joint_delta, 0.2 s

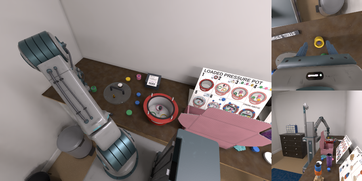R joints 21 42 -14 107 19 33 45, 495 -266 71, 1 0 -100, 100 -5 1, 64. Torso joints 537. Base. Head -68 50. Camera -32 78 767, 23 -60 -77, -93 -37 1

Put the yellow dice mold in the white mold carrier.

R507516503484502501496500 B500500500 E501500
